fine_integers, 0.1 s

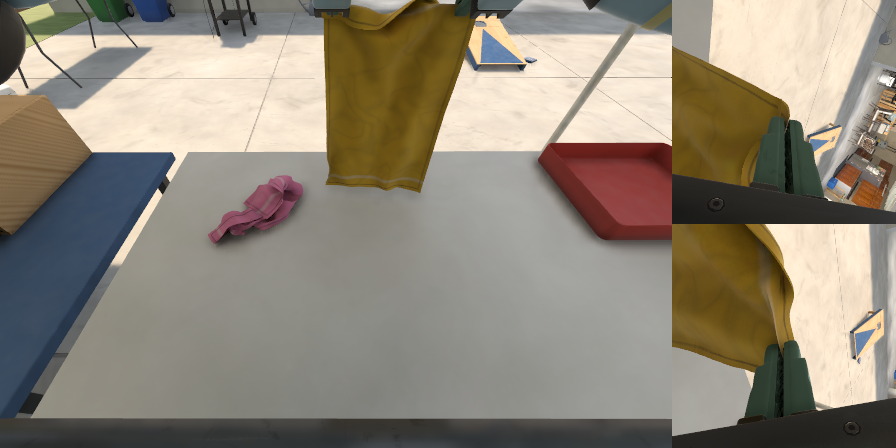R 726 -202 426, 79 0 -61, 61 1 79, 3. L 727 6 428, 79 0 -61, 61 1 79, 2. Base. Head 0 50. Camera 191 0 526, 64 0 -77, 0 -100 0
72631,-20176,42623,16687,16865,8195,250,72727,594,42778,16685,16795,8210,237,0,0,0,5,8732

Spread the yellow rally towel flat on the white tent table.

72430,-20176,42321,16677,16857,8204,0,72526,594,42477,16675,16787,8219,77,5,-15,-1,0,8732
